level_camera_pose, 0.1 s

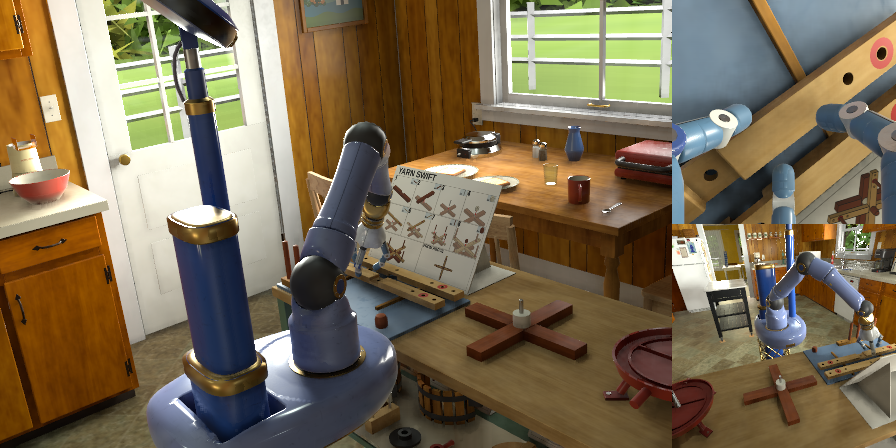R -2 758 1901, -23 92 31, 42 -19 89, 53, tips 0 -35 147, 30 17 146, -30 17 146. Base. Camera 1617, -3 31 95, 99 11 0
R500690725477592531542481589053t500500500i500500500m500500500 B500500500

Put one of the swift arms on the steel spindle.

R500693725477592531542481589042t500508500i493497500m507497500
